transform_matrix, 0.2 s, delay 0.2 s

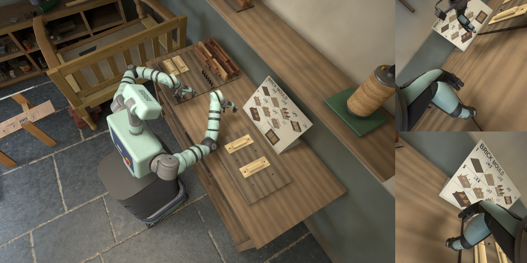R 648 -81 126, -1 0 -100, 87 -50 0, 51, tips 12 8 104, 18 71 106, 3 71 105. L 505 172 128, 1 0 -100, -92 39 -1, 51, tips 12 -7 105, 18 -71 106, 3 -71 105. Base. Camera -46 -653 1388, 30 40 -87, 79 -61 0
right matrix: 0.497 0.868 -0.006 0.648 0.868 -0.497 -0.001 -0.081 -0.004 -0.005 -1.000 0.126; gripper: 0.051; thumb: 0.012 0.008 0.104; index: 0.018 0.071 0.106; middle: 0.003 0.071 0.105
left matrix: -0.392 -0.920 0.007 0.505 -0.920 0.392 -0.002 0.172 -0.001 -0.007 -1.000 0.128; gripper: 0.051; thumb: 0.012 -0.007 0.105; index: 0.018 -0.071 0.106; middle: 0.003 -0.071 0.105
base: 0.000 0.000 0.000

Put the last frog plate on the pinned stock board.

right matrix: 0.497 0.868 -0.006 0.648 0.868 -0.497 0.000 -0.080 -0.003 -0.005 -1.000 0.126; thumb: 0.013 0.007 0.104
left matrix: -0.392 -0.920 0.007 0.505 -0.920 0.392 -0.001 0.173 -0.002 -0.007 -1.000 0.127; index: 0.018 -0.072 0.105
base: 0.037 0.116 0.107
